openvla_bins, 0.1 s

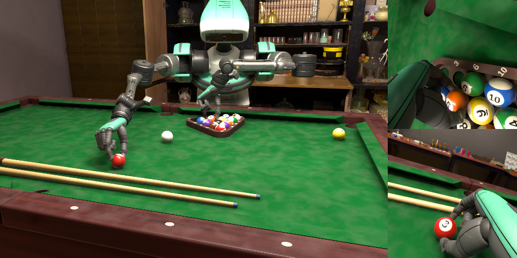R -232 83 993, 18 95 -24, -49 -12 -86, 21, tips 15 21 124, 16 71 125, 6 43 71, -10 40 63, -21 40 57. L 72 -48 1381, 8 100 -2, 78 -8 -62, 23, tips 16 -20 124, 15 -71 126, 6 -45 63, -10 -43 56, -22 -41 51. Base. Camera 396, -2 -96 -29

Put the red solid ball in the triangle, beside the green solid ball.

128 124 127 128 128 128 18 128 128 128 128 128 128 128 128 128 128 128 128 128 128 127 128 128 128 128 128 128 21 127 132 129 127 124 129 128 128 128 128 128 128 128 128 128 128 128 128
